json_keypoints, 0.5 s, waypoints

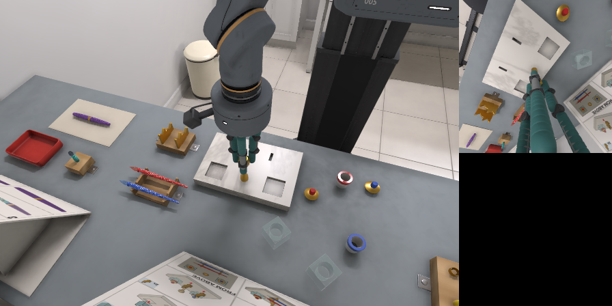R 520 -191 98, 0 0 -100, 22 98 0, 24. Camera 828 -68 571, -54 -27 -80, -37 93 -6
{"arm": {"points": [520.6, -190.7, 218.1, 515.5, -212.4, 98.1, 525.2, -169.1, 98.1]}}

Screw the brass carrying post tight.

{"arm": {"points": [519.2, -190.0, 219.1, 512.6, -219.2, 99.2, 525.6, -161.0, 99.1]}}
